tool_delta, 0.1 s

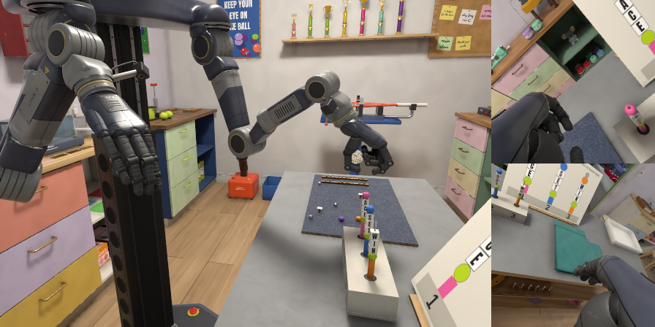R -189 162 500, 0 100 0, 75 0 -66, 96, tips 15 -12 123, 21 106 124, 4 106 125, -13 107 122, -28 104 102. L 284 241 722, 0 100 0, -94 0 35, 12, tips 18 -27 107, 17 -66 108, 7 -43 74, -10 -40 66, -21 -39 59. Base. Camera 412, 0 28 96, 100 2 0

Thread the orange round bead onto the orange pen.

R500500500 L465502536500500504501t500500500i500500499m500500500r500500500l500500500
